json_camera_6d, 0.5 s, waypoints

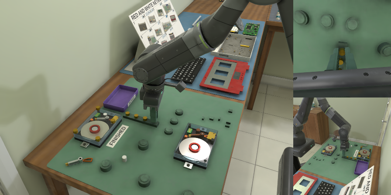R 26 67 889, 2 81 59, -23 58 -78, 13. Base. Camera 616, -2 -81 -59
{"arm": {"position": [0.026, 0.067, 0.889], "rotation": [0.974, 0.119, -0.193, -0.225, 0.581, -0.782], "gripper": 0.013}, "base": [0.000, 0.000, 0.000]}

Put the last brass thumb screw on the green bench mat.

{"arm": {"position": [0.027, 0.076, 0.895], "rotation": [0.975, 0.117, -0.191, -0.223, 0.579, -0.784], "gripper": 0.000}, "base": [0.000, 0.000, 0.000]}
